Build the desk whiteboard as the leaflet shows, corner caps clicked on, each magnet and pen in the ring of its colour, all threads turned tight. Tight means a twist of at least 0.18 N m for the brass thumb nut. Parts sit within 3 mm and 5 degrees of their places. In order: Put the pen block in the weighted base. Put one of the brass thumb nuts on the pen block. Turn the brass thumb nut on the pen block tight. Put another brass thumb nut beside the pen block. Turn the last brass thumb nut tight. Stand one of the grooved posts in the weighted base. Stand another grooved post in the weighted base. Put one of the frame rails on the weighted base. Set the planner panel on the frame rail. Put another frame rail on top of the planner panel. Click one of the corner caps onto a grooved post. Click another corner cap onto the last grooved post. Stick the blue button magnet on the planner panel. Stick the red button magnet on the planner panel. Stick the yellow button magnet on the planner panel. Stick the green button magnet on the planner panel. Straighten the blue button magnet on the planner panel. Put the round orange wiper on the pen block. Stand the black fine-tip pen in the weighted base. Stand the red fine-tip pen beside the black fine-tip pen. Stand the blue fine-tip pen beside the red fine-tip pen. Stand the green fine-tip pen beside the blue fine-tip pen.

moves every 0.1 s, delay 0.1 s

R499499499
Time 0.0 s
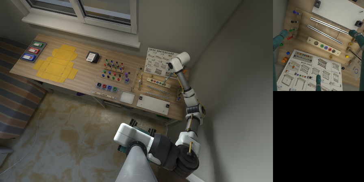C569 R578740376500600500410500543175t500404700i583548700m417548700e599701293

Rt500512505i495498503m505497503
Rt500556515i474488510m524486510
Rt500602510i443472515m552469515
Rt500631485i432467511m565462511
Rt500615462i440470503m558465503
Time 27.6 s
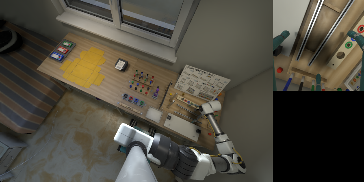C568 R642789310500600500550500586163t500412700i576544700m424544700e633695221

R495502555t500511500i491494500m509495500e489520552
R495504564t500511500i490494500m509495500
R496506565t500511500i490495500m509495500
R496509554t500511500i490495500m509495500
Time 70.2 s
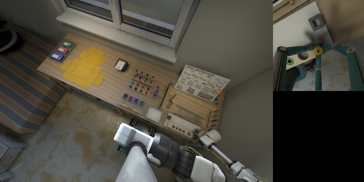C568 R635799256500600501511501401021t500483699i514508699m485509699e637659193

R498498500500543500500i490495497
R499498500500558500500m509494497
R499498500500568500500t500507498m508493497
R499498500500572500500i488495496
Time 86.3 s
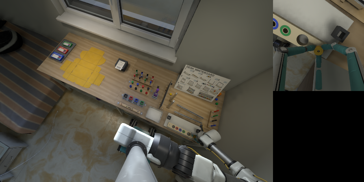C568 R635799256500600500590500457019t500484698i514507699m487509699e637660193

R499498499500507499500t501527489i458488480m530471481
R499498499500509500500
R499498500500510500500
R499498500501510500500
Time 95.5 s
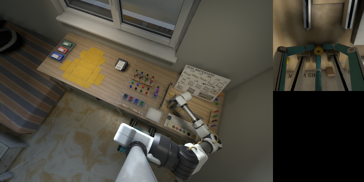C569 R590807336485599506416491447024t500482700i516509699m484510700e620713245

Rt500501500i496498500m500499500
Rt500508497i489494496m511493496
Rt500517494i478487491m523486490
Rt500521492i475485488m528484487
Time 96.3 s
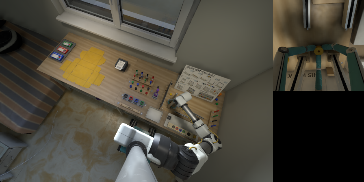C569 R590807336485599506416490447020t500485699i515508699m486509699e620713245

R499470499
R499467499
R499467499
R499467500
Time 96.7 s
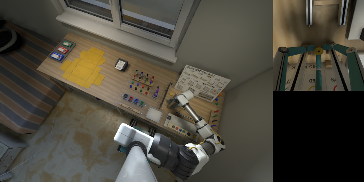C569 R590797336485599507416491447020t500485699i515508699m486509699e623710244

R499468499
R503472498500499500500
R508479496500497500500
R521488491499494500500
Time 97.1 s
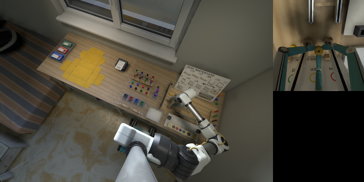C569 R591787336485599507416491446020t500485699i515508699m486509699e626706243

R535496486499489500500
R544502481500481500500
R547507479500472500500
R537509481500468500500
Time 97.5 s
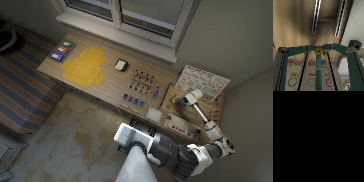C569 R603786331484599504425490434020t500485699i515508699m486509699e630701240

R521509487500470500500
R507506493500477500500t500518494i475487489m524485489
R500502497500487499500
hold
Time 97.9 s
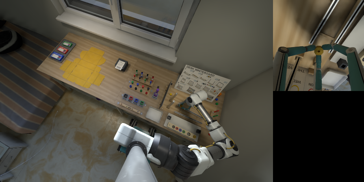C568 R610789326483599498452490413020t500485699i514508699m486509699e632697239

hold
hold
B496501500
B484500500
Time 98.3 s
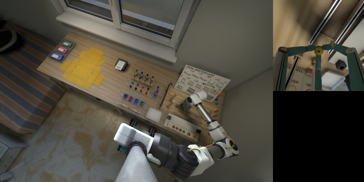C569 R610790326484599498453490412020t500485699i514509699m486508699e632697238

B468500501
R497497497501500500500 B454499502
B446499502
B444498501
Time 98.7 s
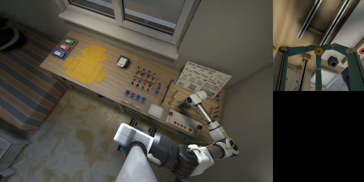C569 R610789326484599498453491412020t500485699i514509699m486508699e632697238

B449498501
Rt500517494i476485488m525486489 B460499501
B475500501
hold
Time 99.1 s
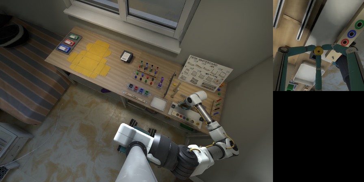C568 R610789327484599499453491412019t500485699i514508699m486509699e633697241

hold
Rt500515495i478489491m521487491
hold
hold
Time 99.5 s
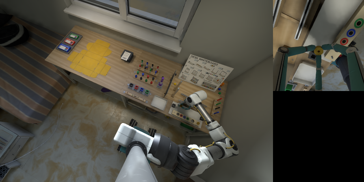C569 R610790326484599498453491412020t500485699i514508699m486509699e632697238

hold
hold
R491495493
R481491484
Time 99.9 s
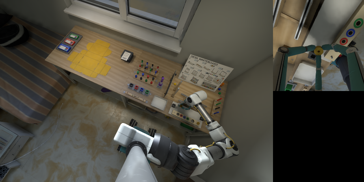C569 R610789326484599498453491412020t500485699i514508699m486509699e632697238

R469490473
R463492467
R466499469
R473506475
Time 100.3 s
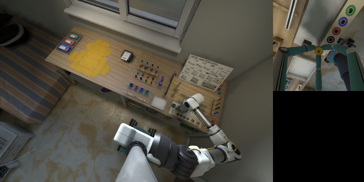C568 R600787318484599499453491412020t500485699i514508699m486509699e633696233

R484513485
R492516494
R497514498
R498509500
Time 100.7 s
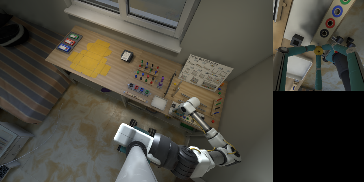C568 R595791313484599498453491412020t500485699i514508699m486509699e632697229

R499505500
R499503500
hold
hold
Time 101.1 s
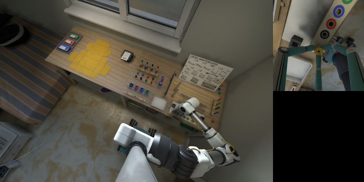C568 R595794313484599498453491412020t500485699i514508699m486509699e632699229

hold
R497501499500500498500
R497503500500500497500
R497504500500500497500
R498504500
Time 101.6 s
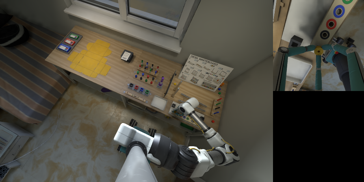C568 R595795313485599498453491412020t500485699i514508699m486509699e631699230

R499503499
R499503499i479487491m522488491
R499504499
R499504500
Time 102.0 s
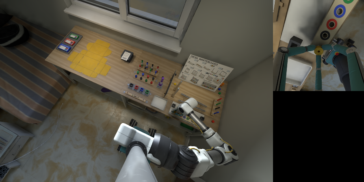C568 R595796313487599498452492412020t500485699i514508699m486509699e631700230

R499504500
R499503500
hold
Ri478489491m521487491
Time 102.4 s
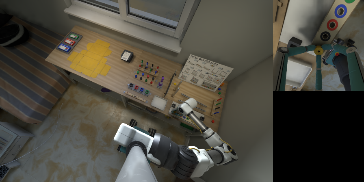C568 R595798313487599498452492412020t500484699i515508699m486509699e630701230

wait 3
Rt500511497i483491494m516490494
Rt500504499i494497498m506497498
Rt500499500i501500500m499500500
Rt500499500i501501500m499501500
Rt500498500i501501500m498501500
Rt500498500i501501500m498501500
Rt500495500i504503500m495502500
Rt500495500
hold
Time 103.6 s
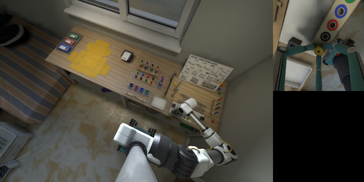C568 R595798313487599498452492412028t500480699i518510699m482511699e630701230

hold
R498499499500500499500t500499500
R497498499501500493500
R495498499502500487500
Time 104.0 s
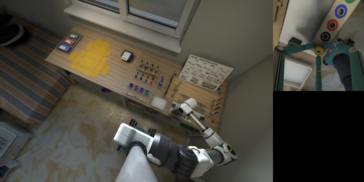C568 R595798313487599498452492412035t500476699i521512699m479512700e630701230

R494497499502500488500
hold
hold
R499499499500500499500
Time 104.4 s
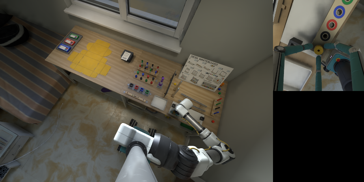C568 R595798313499600500452500412035t500476699i521512699m479512699e629703231

hold
hold
R499499500500489500500t500502500i499499500m501499500
R499499500500477500500t500505499i493496498m507496498
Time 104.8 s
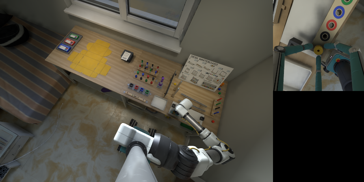C568 R595798313499600500452500412035t500476699i521512699m479512699e629703231

R499499500500465500500t500501500i499499500m501499500
R499499500500459500500t500505499i492496498m508495498
R499499500501455500500t500498501i503502501m497501501
R499499500501457500500
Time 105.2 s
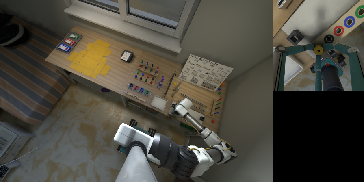C568 R595798313499600500490500400025t500480698i516510698m485509698e630701232

R499498500501469500500t500497501m495503501
Rm498502500
hold
R499499500500499500500
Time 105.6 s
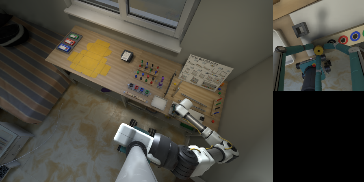C568 R595798313499600500524501403033t500478699i520512699m480512699e632698233

hold
hold
Rt500503500i498499500m502499500
Rt500505500i496497500m503498500
Rt500505500m503498500
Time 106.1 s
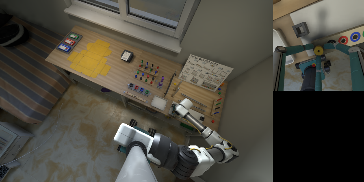C568 R595798313499600500525500403030t500479699i519511699m481511699e632698234

Rt500505500i496497500m503498500
Rt500505500i496498500m503498500
Rt500499500i501500500m504498500
Rt500503499i496498499m503498499
Rt500508497i490494496m508495497
R499499499500502500500t500510497i488493496m509495497
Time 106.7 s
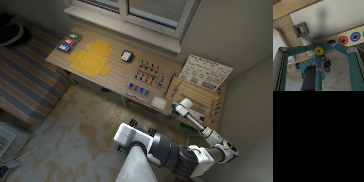C568 R595798313499600500524501403023t500483700i516509700m484509699e632698234

R499499499500511500500m509495497
R498499499500524500500
R498499499500542500500
R498499499499557500500
